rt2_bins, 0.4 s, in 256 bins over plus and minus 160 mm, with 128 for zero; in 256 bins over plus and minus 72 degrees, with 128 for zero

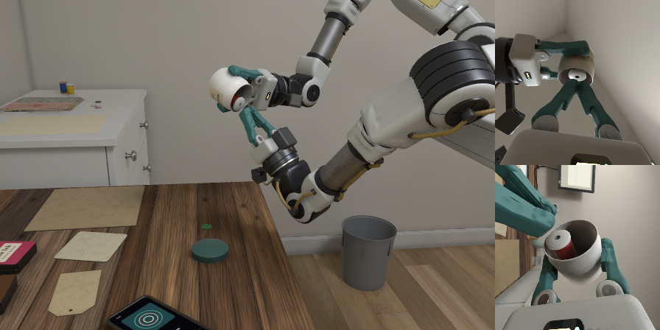R 590 -138 275, 86 50 10, -27 26 93, 61. L 559 -97 234, 50 -50 71, 71 71 0, 0. Camera 658 674 409, -12 -94 -33, -99 12 1

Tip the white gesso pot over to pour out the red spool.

0 127 128 129 126 125 128 72 128 128 128 128 128 128 255
